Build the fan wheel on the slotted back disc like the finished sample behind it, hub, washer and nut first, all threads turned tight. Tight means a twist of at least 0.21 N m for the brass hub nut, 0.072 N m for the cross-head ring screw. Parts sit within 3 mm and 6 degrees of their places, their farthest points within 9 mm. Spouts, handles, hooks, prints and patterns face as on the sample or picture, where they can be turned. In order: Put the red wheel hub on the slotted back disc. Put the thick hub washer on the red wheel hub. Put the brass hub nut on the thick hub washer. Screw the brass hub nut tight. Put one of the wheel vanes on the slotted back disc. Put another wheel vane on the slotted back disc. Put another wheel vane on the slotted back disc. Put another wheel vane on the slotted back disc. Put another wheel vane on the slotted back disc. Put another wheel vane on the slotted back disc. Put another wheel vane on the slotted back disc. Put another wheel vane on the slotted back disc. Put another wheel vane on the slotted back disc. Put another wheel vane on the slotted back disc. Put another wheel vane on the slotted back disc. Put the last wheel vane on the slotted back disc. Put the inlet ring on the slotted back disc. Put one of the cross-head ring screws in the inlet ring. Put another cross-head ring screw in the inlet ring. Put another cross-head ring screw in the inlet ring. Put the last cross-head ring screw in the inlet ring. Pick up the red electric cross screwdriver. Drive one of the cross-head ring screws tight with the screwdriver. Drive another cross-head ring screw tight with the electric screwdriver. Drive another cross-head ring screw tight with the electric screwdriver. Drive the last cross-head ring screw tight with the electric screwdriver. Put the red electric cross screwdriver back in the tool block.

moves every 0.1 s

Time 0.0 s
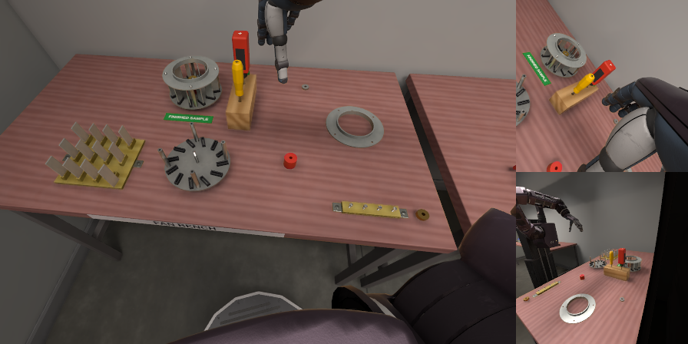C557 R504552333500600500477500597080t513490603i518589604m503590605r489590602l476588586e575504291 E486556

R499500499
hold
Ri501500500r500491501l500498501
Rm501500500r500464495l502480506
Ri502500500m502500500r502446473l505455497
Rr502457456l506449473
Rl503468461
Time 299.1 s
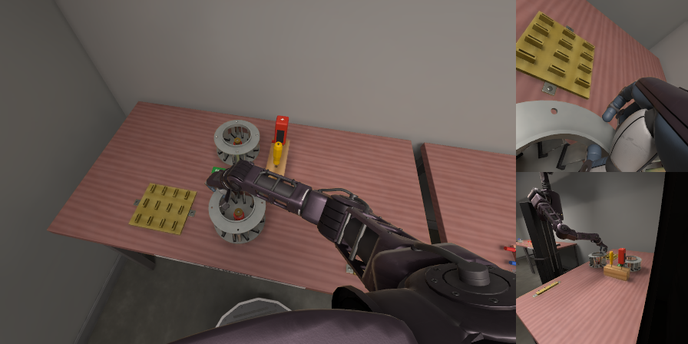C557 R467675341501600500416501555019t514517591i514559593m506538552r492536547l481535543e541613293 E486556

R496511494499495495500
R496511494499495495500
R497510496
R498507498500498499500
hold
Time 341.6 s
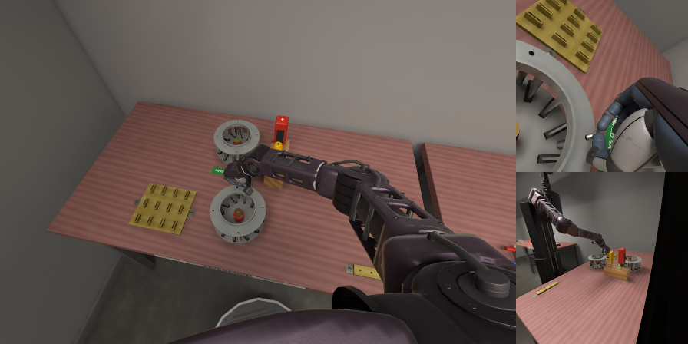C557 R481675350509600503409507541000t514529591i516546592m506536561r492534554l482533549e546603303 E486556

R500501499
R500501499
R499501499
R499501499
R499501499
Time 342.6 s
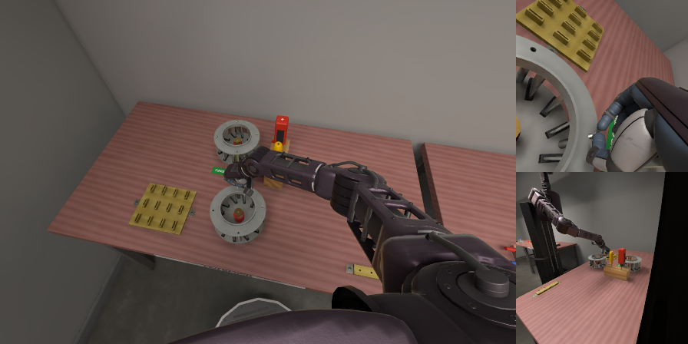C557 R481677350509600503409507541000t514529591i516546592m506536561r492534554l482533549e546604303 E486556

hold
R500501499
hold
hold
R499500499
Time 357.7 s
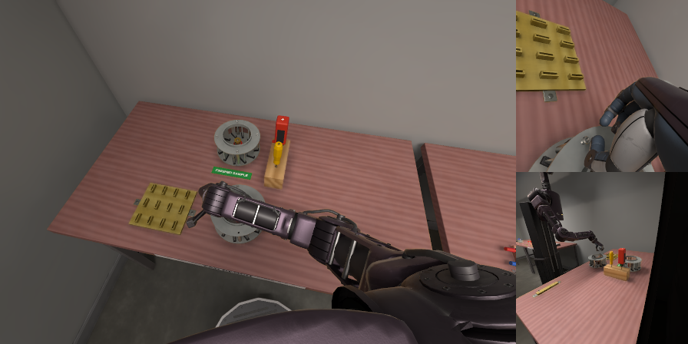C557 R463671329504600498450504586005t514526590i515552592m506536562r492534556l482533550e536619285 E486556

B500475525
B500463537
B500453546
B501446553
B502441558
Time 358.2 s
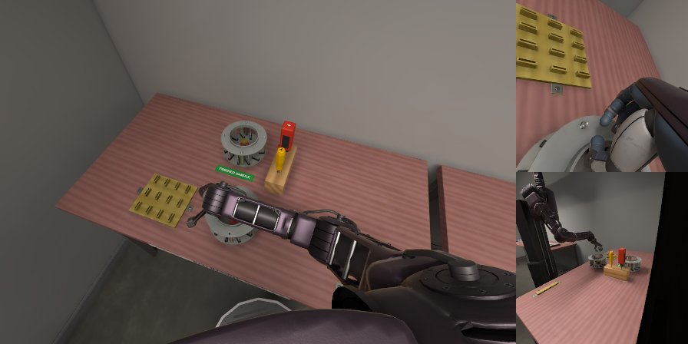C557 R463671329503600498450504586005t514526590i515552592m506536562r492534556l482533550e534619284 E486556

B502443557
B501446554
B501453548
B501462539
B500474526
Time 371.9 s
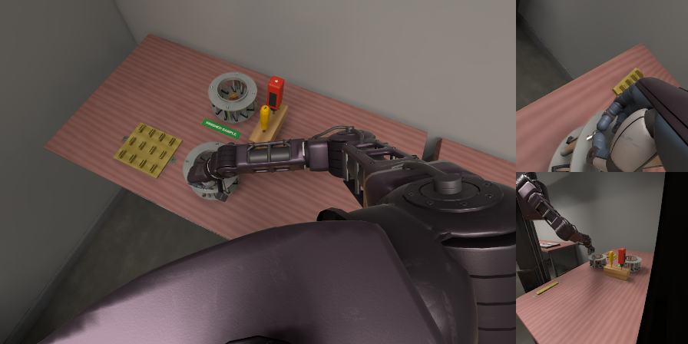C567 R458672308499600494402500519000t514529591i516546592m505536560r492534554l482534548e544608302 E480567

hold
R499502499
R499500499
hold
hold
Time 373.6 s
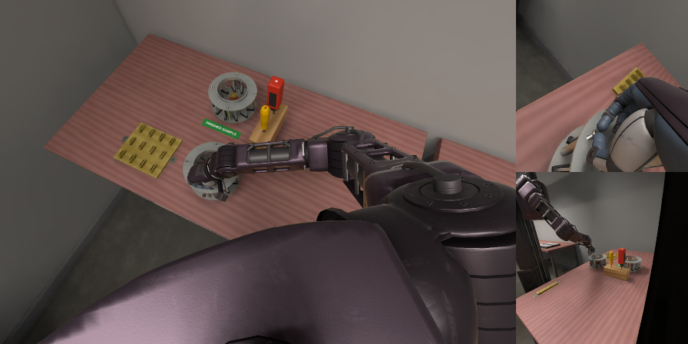C567 R458673308499600494402500519000t514529591i516546592m505536560r492534554l482534548e544608302 E480567

hold
hold
R499498499
R499496499
R499494500
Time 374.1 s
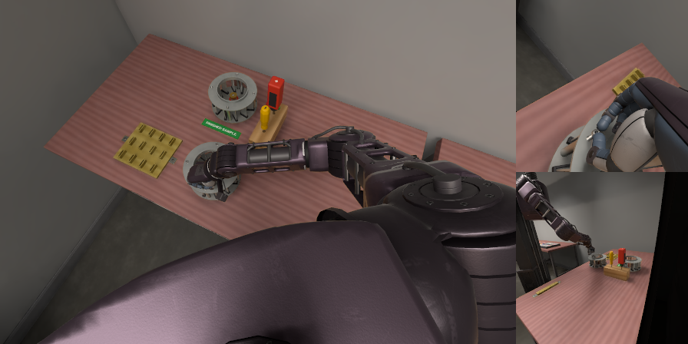C567 R458672308499600494402500519000t514529591i516546592m505536560r492534554l482534548e544608302 E480567

R499495500
R499496500
R499498499
hold
hold
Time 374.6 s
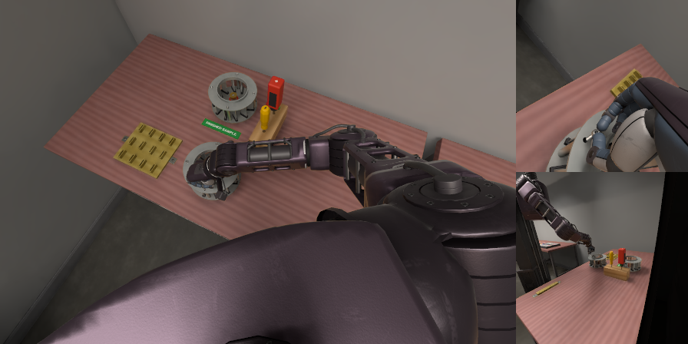C567 R458670308499600494402500519000t514529591i516546592m505536560r492534554l482534548e545607303 E480567

R499500499499500501500
R499501499498500504500
R500501500498500506500
R501502500499500505500
R500502500
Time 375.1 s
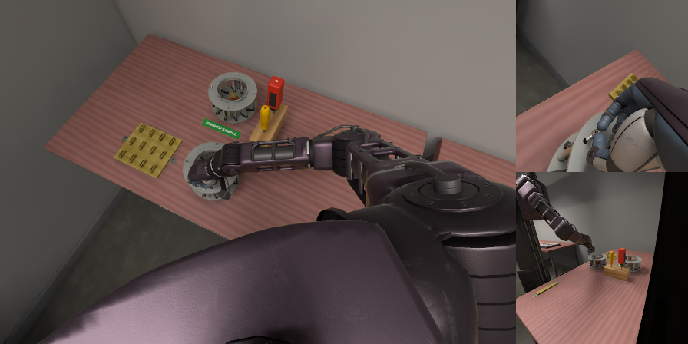C567 R458671308493599492402494518000t514529591i516546592m505536560r492534554l482534548e546607302 E480567

hold
R499502499
hold
hold
R499501499
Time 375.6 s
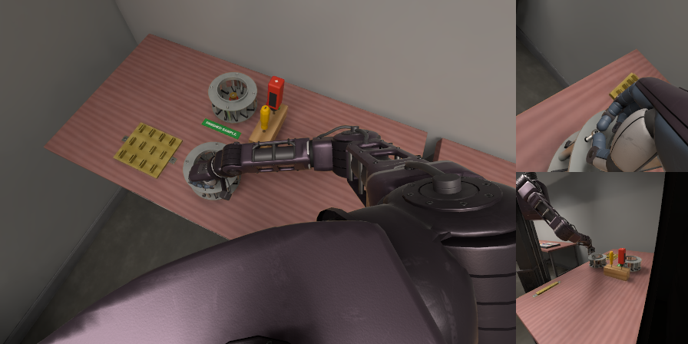C567 R458672308492599492402494519000t514529591i516546592m505536560r492534554l482534548e546607302 E480567

R499502499
hold
R499502500
hold
R499501500
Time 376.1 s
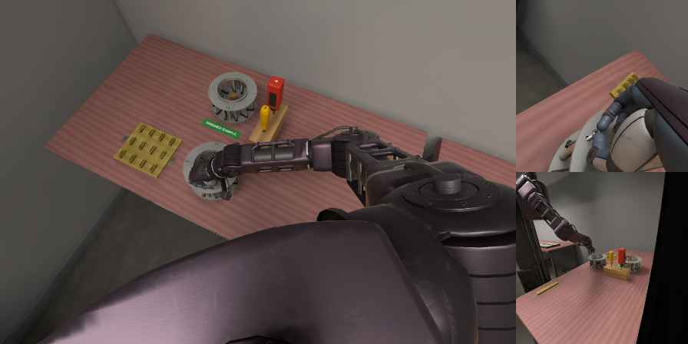C567 R458672308492599492402494519000t514529591i516546592m505536560r492534554l482534548e546607302 E480567

R499501499
R499502499
R499503499
hold
R499502499
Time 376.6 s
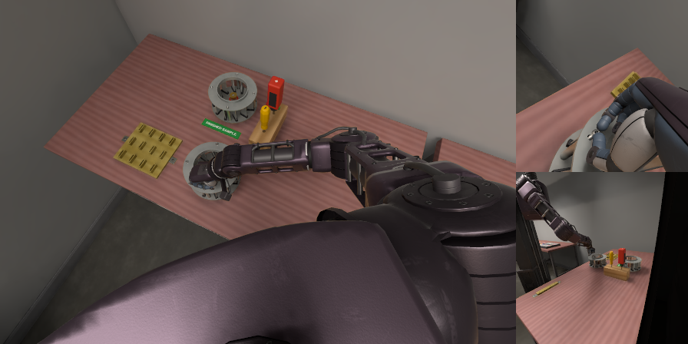C567 R458673308492599492402494519000t514529591i516546592m505536560r492534554l482534548e546608302 E480567

hold
R499501499
hold
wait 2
Rt500501500i500499500
Rt500498500i500502500
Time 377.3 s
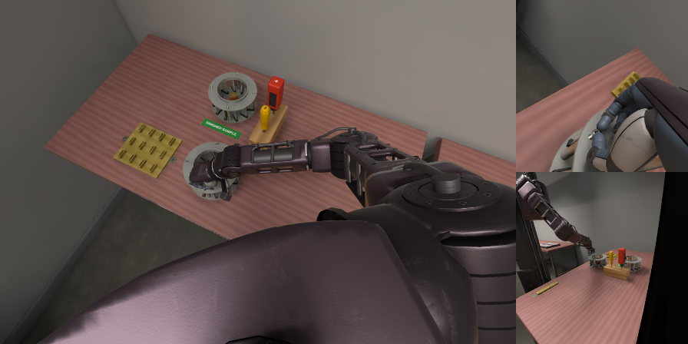C567 R458674308492599492402494519000t514529591i516546592m505536560r492534554l482534548e545608301 E480567

Rt500495500i499505500
Ri499507500
Rt500498500m500500501r500500501l500500501
Rm500500502
Rt500501500l500499502
R499495499
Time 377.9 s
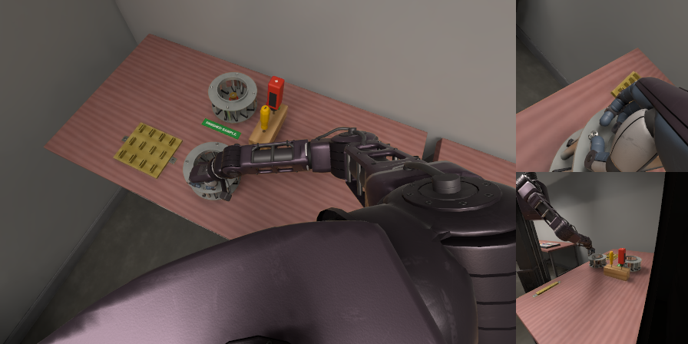C567 R457674308492599492402494519006t514526591i515553592m505536562r492534555l482533549e545608301 E480567

R499487499
R499480500
R500478500
R500481499
hold
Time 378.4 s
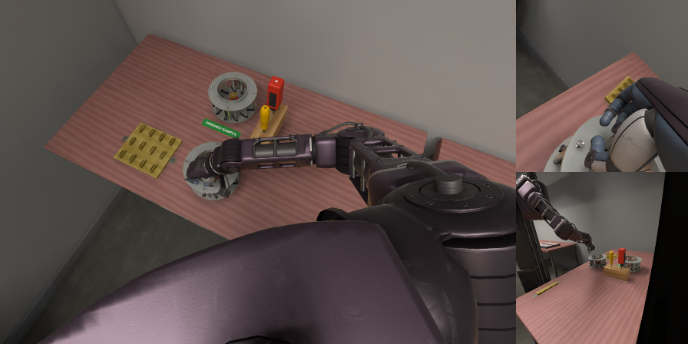C567 R458666308492599492402494519006t514526591i515553592m505536562r492534555l482532550e548606303 E480567

hold
hold
hold
Rt501498503i500503504m500500504r499500501
Rt501488511i498515512m499503518r499498511l501499504
Rt500477514i499527513m498521536r498508533l501501522
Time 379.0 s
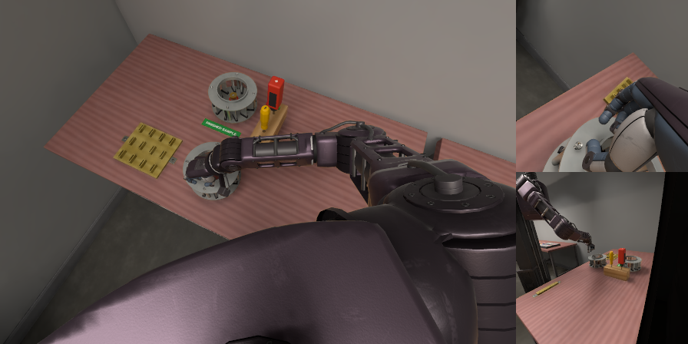C567 R458665308492599492402494519017t515519598i513563602m505536574r491532562l482532553e548606303 E480567

Rt499470509i501530506m498541537r497535545l497521539
Rt499475502i503518500m499549524r498556534l494546534
Rt498485499i504509498r499542515l493549515
Rm500518500r501526500l497535496
Rr501510498l500516494
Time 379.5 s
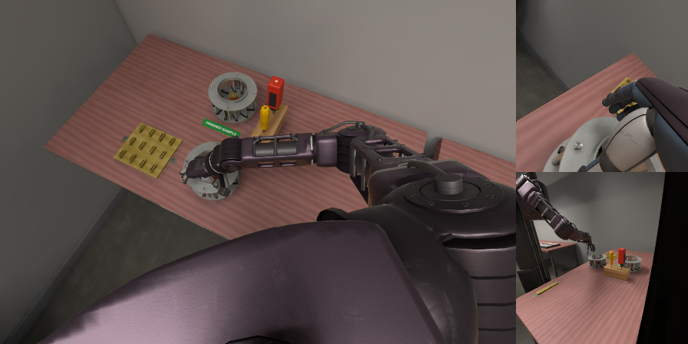C567 R458665308492599492402494519080t513490603i517588604m503588605r489586603l476582589e548606303 E480567

Rr500506499
Rt500503501i500498501m500497500r500499500l499500500
R503497504t500509501i500491501m500487500r500488500l500493504
R507494511500501500500t500509501i500492501
R516489523500502499500m500495500r500496500l501497501
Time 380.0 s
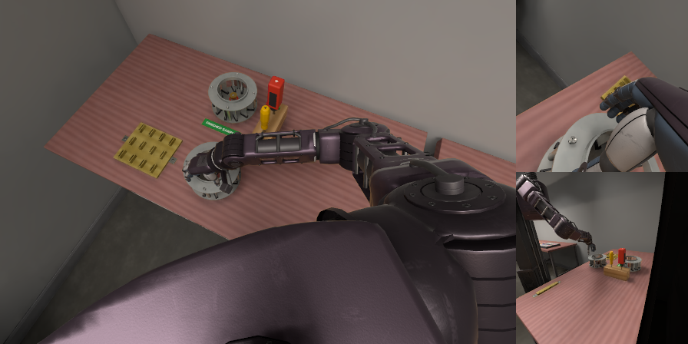C567 R460664311492599492402494519068t513498604i517581605m503578605r490578602l477579590e549604304 E480567

R525484533501504499500t500505500i500496500m500497500r500498500l500499501
R532479542501505499500t500503500i500499500
R534478545501505499500i500499500m500499500r500500499
R534477546501505498500i500498500m500499500r500499500
R534478546502505498500
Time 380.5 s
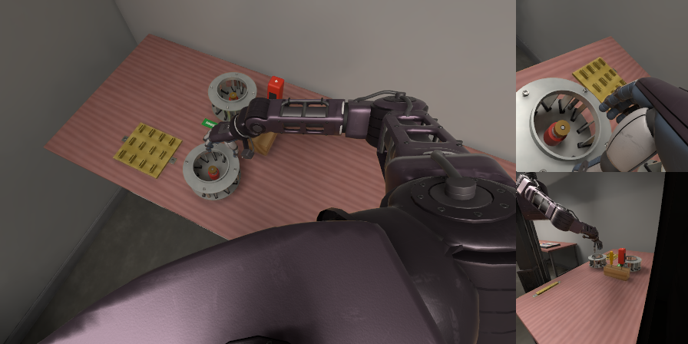C567 R475654331494600494404496527063t513502604i517578605m503577605r490578602l477578590e560593310 E480567

R534477546502505498500
R535477546501505498500
R534477546501505498500
R534477546501505498500
R534477546502505498500e510479505
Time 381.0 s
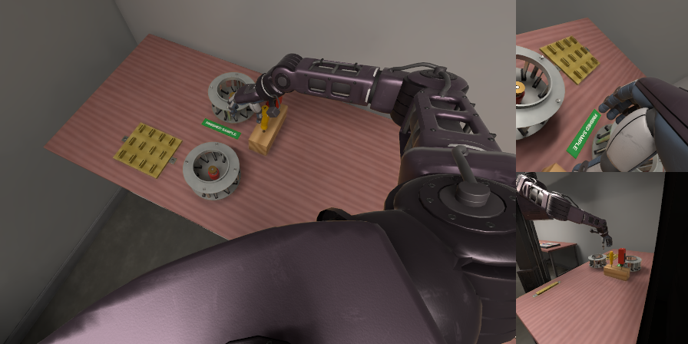C567 R492643354496600497406498535062t513502604i517577605m503576605r490577602l476578590e568582313 E480567

R535477546502505498500
R534478545502505498500
R534477545501505498500
R532484542501504498500
R528493537501503498500
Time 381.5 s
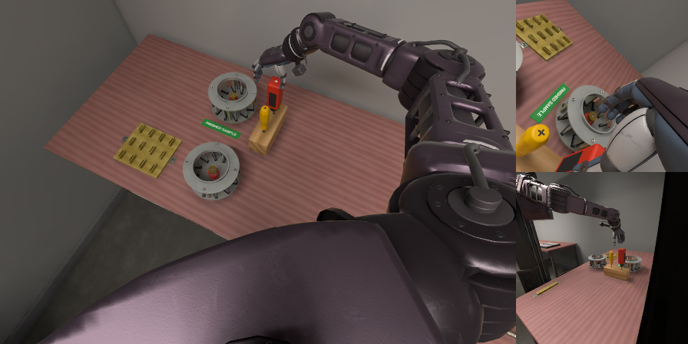C567 R508634376499600499409499541062t513502604i517577605m503576605r490577602l476579590e569576316 E480567

R519506525501502499500
R509514513
R503515503
hold
hold
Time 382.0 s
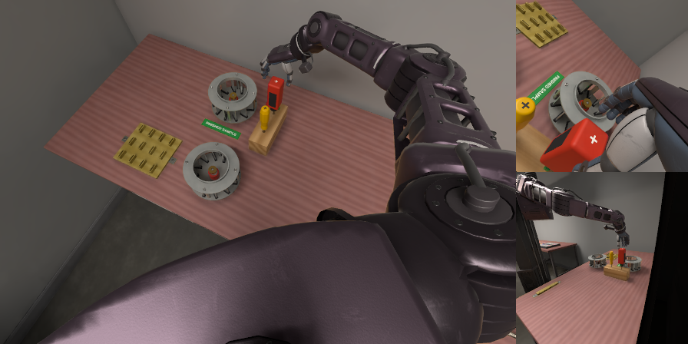C567 R513639381499600499410500543062t513502604i517577605m503576605r490577602l476579590e565578317 E480567

hold
hold
R498506501t500503500i500498500m500498500r500498500l500497501
R498513502501500499500t500506500r500497500
R498523501t501517500i500492500m500495500
R499528500t500504500i500498500m500498500r500494500l500495501
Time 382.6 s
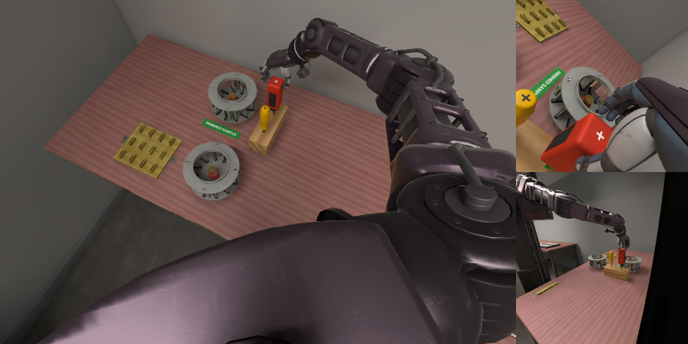C567 R512645382500600500410500543048t513512605i517572605m503573605r490574602l476576591e562580317 E480567

R499526498t500514499i500492500m500494500r500493500l500493500
R499519498t499498500i500491500m500490500r500491500l500489500
Ri500488500m500488500r500488500l500489500
R499503499i500497500m500488500r500488500l500488500
Rt501506500i500498500m500501500r500495500l500497500
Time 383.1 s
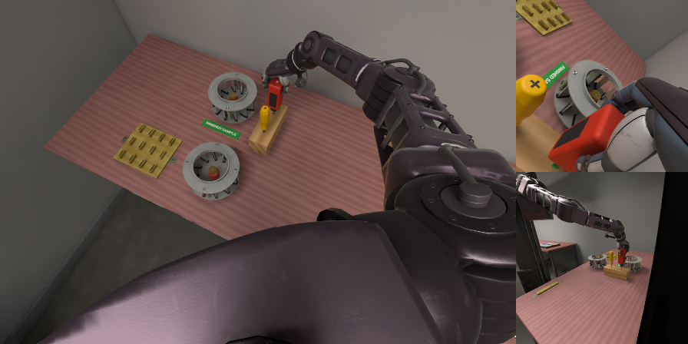C567 R512651382500600500410500543040t513509605i517563606m503561606r490560603l476559592e558584317 E480567

Rt502524495i500493498m500502499r500498499
Rt503537489i500485496m500499498r500501499
Rt503536488i500482495m500493498r500494498
Rt502535488i500478494m501489498r500494498l501498500
hold
Rt501534488
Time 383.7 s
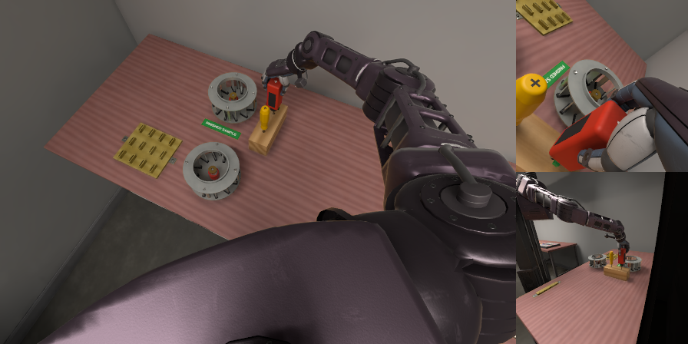C567 R512651382500600500410500543036t514515604i518564605m504563605r489562602l477559592e558584317 E480567

Rr501495499
hold
R499498499
R499493499
R499484499
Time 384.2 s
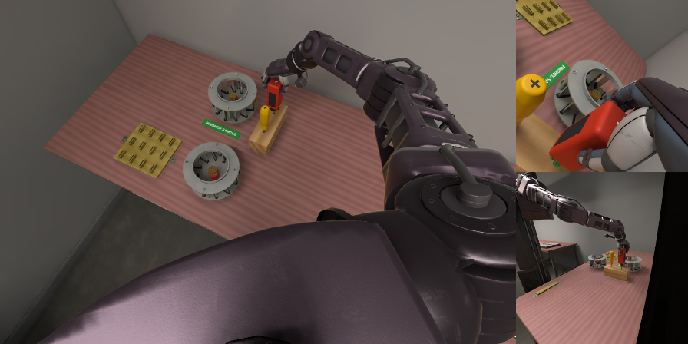C567 R512650382500600500410501543036t513515604i518563605m504563605r489562602l477559592e558584316 E480567

R499471499e515484503
R499459498e519478503
R499447498e520473504
R499448498
R499458499
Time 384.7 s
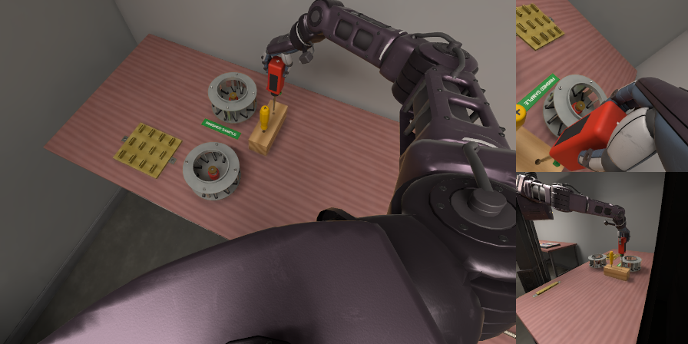C567 R512630382500600500410500543036t513515604i518563605m504563605r489563602l477559592e566574318 E480567

R499475498
hold
hold
hold
R493495495
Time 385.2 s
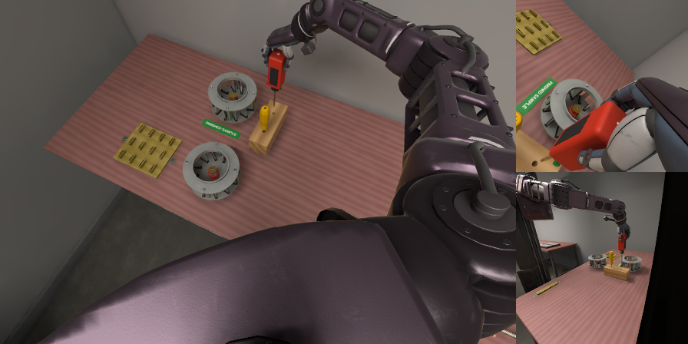C567 R512626382500600500410500543036t513515604i518563605m504563605r489563602l477559592e567572317 E480567

R485491491
R474485484
R465482476
R460482467
R459484460500500501500
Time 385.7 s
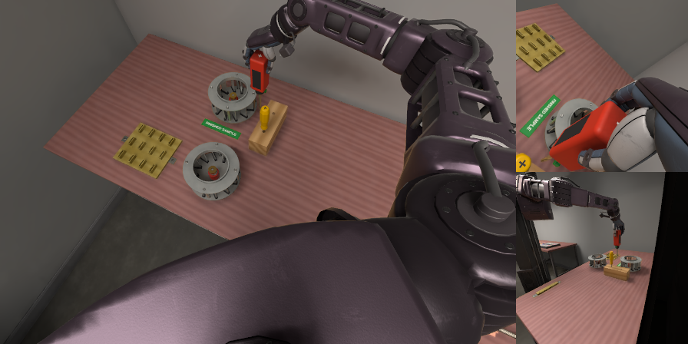C567 R498620372500600500410500543036t513515604i518563605m504563605r489563602l477559592e568570318 E480567

R465488454e503496500
R470492450e506496498
R477497446
R481501444
R485505441500500500500
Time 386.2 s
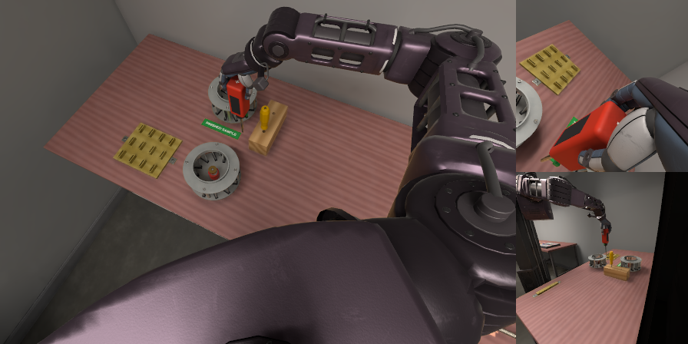C567 R486618348500600501410499543036t513515604i518563605m504563605r489563602l477559592e570570317 E480567

R487506442
R489506444
R490506447
R492504458
R495503472500500500500
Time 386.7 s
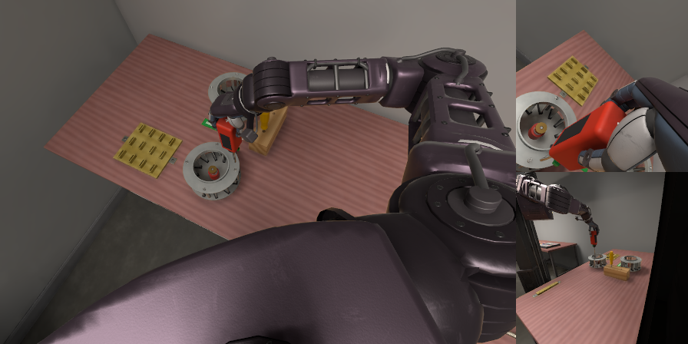C567 R481621325499600501410499543036t513515604i518563605m504563605r489563602l477559592e570576315 E480567

R497501485
hold
hold
hold
R499504499
R499509498
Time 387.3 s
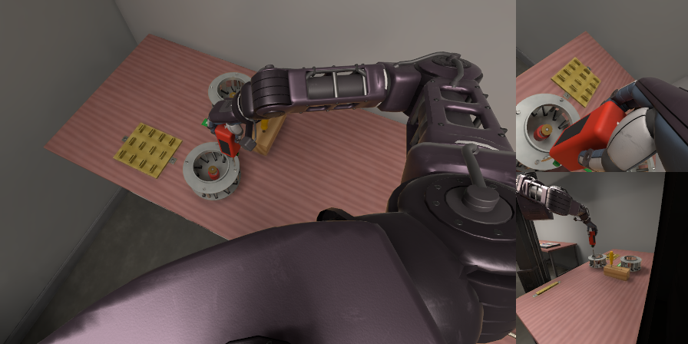C567 R481622322499600501410499543036t513515604i518563605m504563605r489563602l477559592e569578315 E480567

R499510498
R499508498
R499504499t501535487i498479494m499490497r502495499
R499503499
R499502499
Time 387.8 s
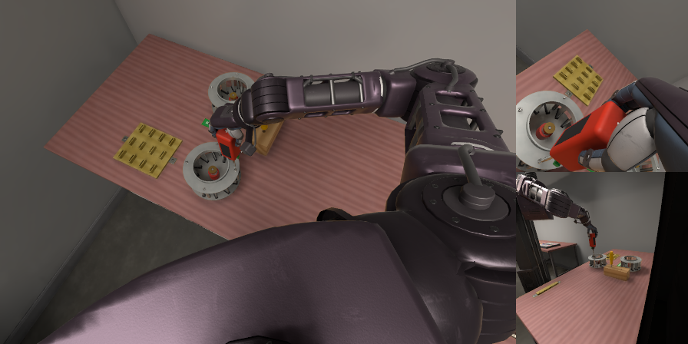C567 R481626322499600501410499543036t513515604i517563605m503563605r490563602l477559592e569580314 E480567

R499502498
R499502498
R499502499
hold
hold
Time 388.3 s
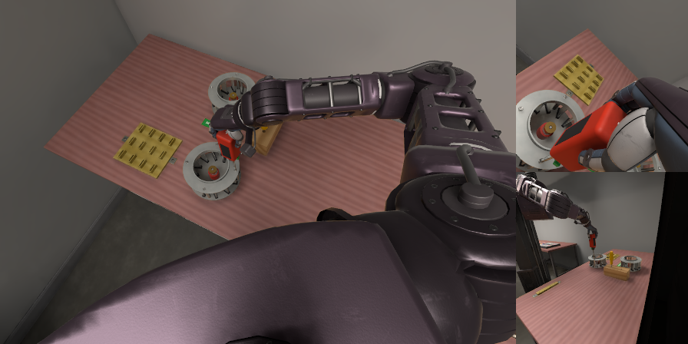C567 R481628322499600501410499543036t513515604i516563605m502563605r491563602l477559592e569580314 E480567

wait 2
R499501499
R499503499500501500500
R499504499
R500504499500501500500
R500504499
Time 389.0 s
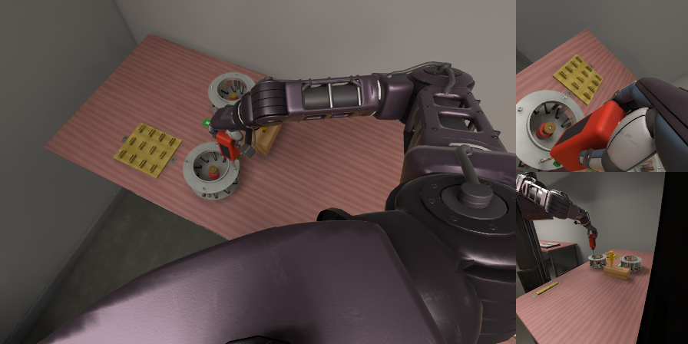C567 R480628323499600501410498544036t513515604i516563605m502563605r491563602l477559592e569581314 E480567

R500505499
R500505499500501500500
hold
R499505500499502499500t500535487i501479494m501490497
hold
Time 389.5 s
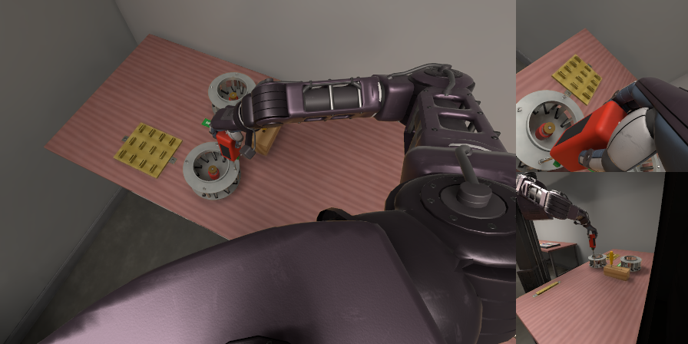C567 R480628323499600502411498545036t513515604i516563605m503563605r491563602l477559592e569581314 E480567

hold
R499505500r500495500
R500505499500501500500
hold
R501505499t504535488i499480495
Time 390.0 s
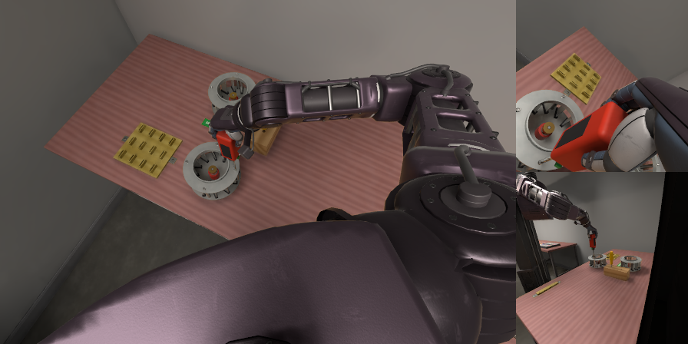C567 R480628323499600502411498546036t509515604i518563605m503564605r490564603l477559592e569582313 E480567

R499506500499501499500
hold
Rt506535488r500493499
R501505500499501500500
hold
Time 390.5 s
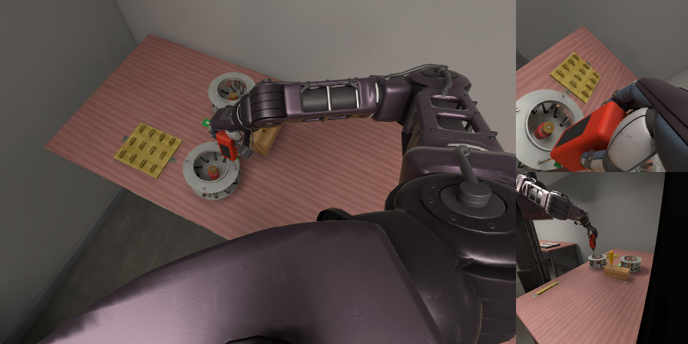C567 R480628323499600501412498547036t511515604i517563605m503564605r490563603l477559592e569582314 E480567

R501505498500501500500
R499506498500501499500
R498505498
R498505500499501499500
R501505500499501500500
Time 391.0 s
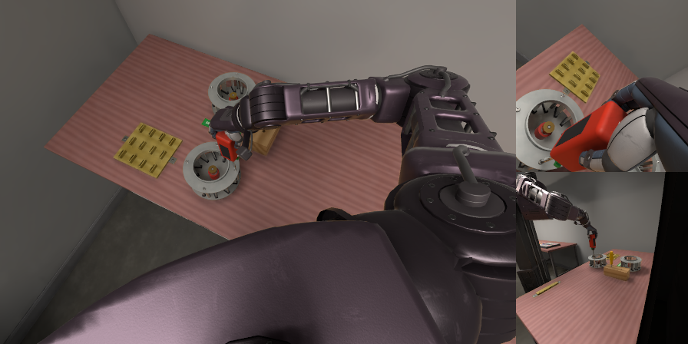C567 R480629323499600502412498548036t512515604i517563605m503563605r490563602l477559592e568582314 E480567

hold
R501505499500501500500
hold
R498505500499502499500
hold
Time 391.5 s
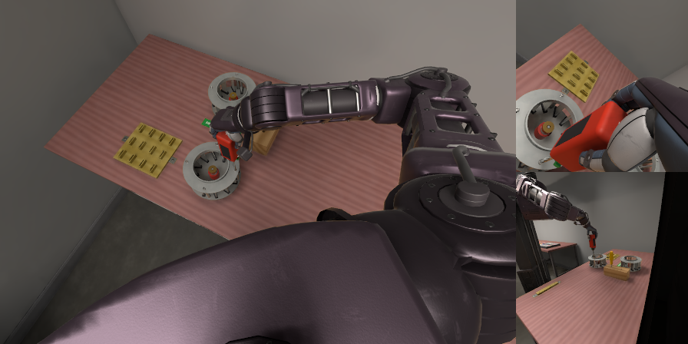C567 R480629323499600502413498549036t512515604i517563605m503563605r490563602l477559592e568582313 E480567

R499506501
R501505499500501500500
hold
R501505499
R500506500
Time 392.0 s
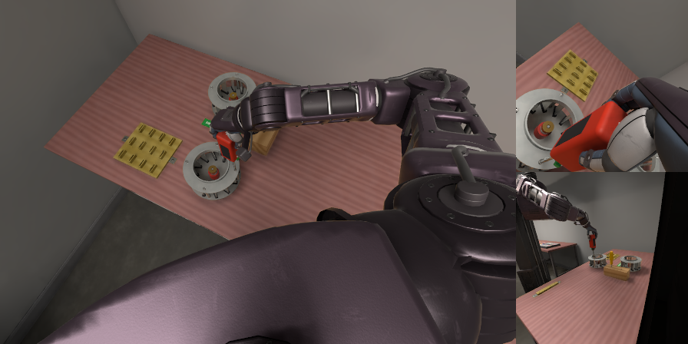C567 R480629323499600502414498550036t512515604i517563605m503563605r490563602l477559592e569583313 E480567

R499505501499501499500
hold
R499506501499502499500
R499505500
hold
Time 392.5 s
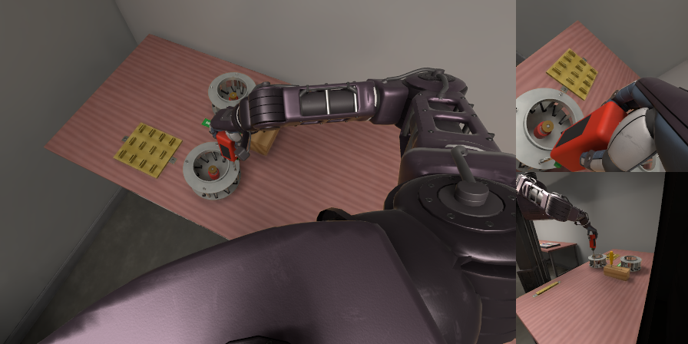C567 R480629323499600501414499552036t511515604i517563605m503564605r490563603l477559592e568583313 E480567

R501505499500501500500
R501505499t507535487
hold
R500499500500500500500t513535488r501492498
R500499501
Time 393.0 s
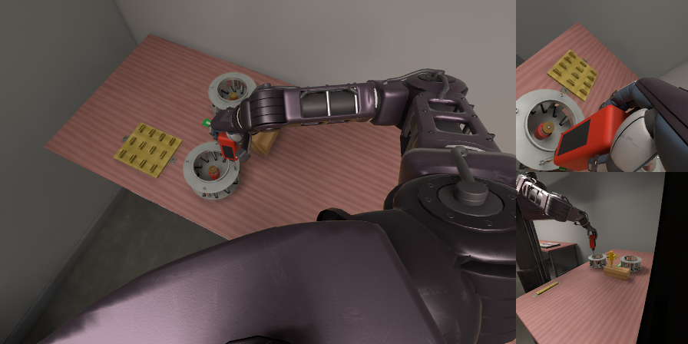C567 R480629322499600502414498550035t502514603i518560605m504565605r490566603l477559592e569583313 E480567

Rt520537488i498485496r500492498
Rt523537487
hold
R499500501500498499500t524538486
R499500501500479498500
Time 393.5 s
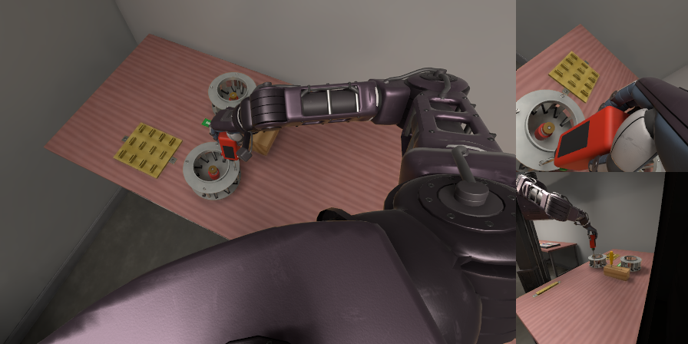C567 R480629322498600501412498548035t502514603i518559605m505564605r490566602l477559592e569583313 E480567

R500500501500462499500
R500499499501465500500t522538485i499484495m498489497r500494499
R500499498501478501500t516537485i499481494r500495499
R499498496501487500500t511536486i499479494
R499498498500490500500t507535487i499477493
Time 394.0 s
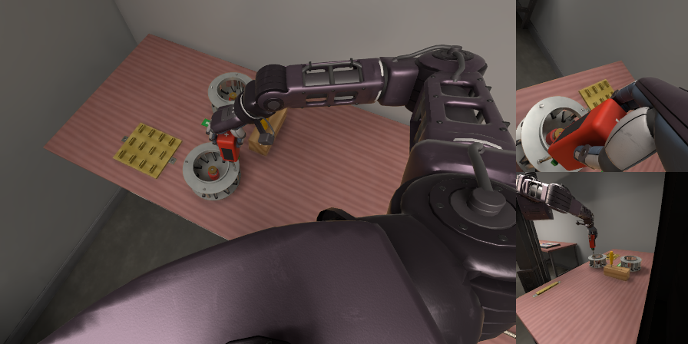C567 R481629322499600502400499503035t520516604i517564606m503563605r489561602l477559592e569575315 E480567

R499497498500491500500t504534487r501497500
R499496500500492500500
R500496499500493500500t501534488
R500495499500494500500t499534488r500497500
R500493497501496500500t497533488
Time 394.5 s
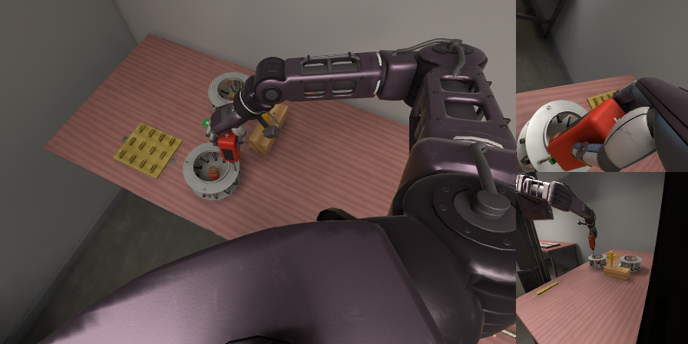C567 R481629322498600501401499489034t523516604i516564605m502562605r490559602l477559592e569573316 E480567

R500493497501497500500
R498496498500499499500t495533488m501492498r501497499
Rt494533488r501496499
Rt493534488
hold
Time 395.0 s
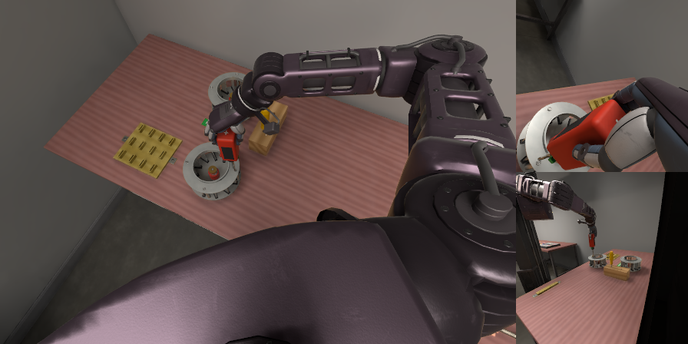C567 R480627322499600501401499487034t520516604i516564605m502562605r489559602l477559592e568572317 E480567

Rt494534487m501491497r501496499
hold
hold
R500499498t496535487i501478494m501491497
hold
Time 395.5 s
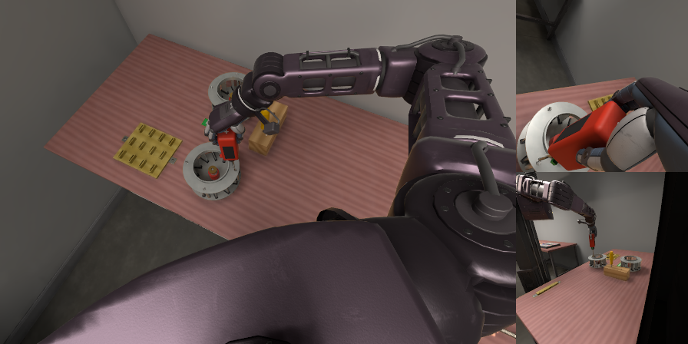C567 R480627322499600501401499487035t515515605i516563605m503563605r489561603l477559592e568572317 E480567

hold
hold
R499492499
R498485500
R495477506500502500500e498487505
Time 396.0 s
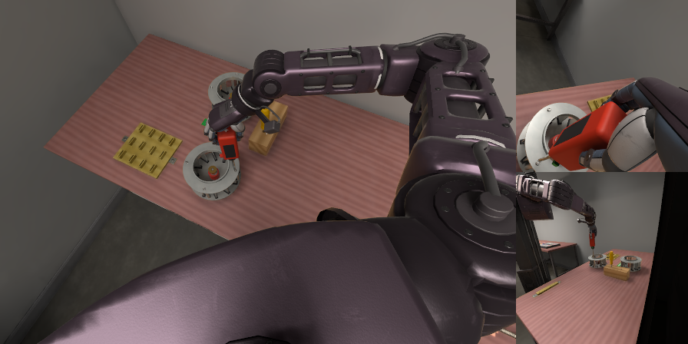C567 R480625322499600501401499487036t512515604i518563605m503563605r489562603l477559592e568571318 E480567

R491476512500506500500e496488506
R486483518500511500500e490492507
R483492521500516500500e488499506
R483499523500518501500e487502505
R484502522501519501500
